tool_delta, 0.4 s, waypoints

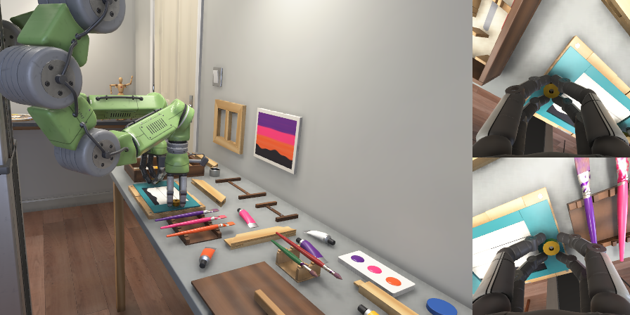R -154 380 939, 0 100 0, 20 0 -98, 17, tips 19 -16 146, 18 17 146, -18 15 146, -18 -14 147. L -261 380 1127, 0 100 -1, 91 0 -41, 0, tips 19 6 148, 18 -8 148, -18 -9 147, -18 9 147. Base. Camera 419, 2 25 97, 100 -7 0

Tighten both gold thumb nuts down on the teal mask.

R500501500500500500488t500507500i500494500m500493500r500508500 L499500500500500500501t499488493i500517491m500520491r500483491 B500500500
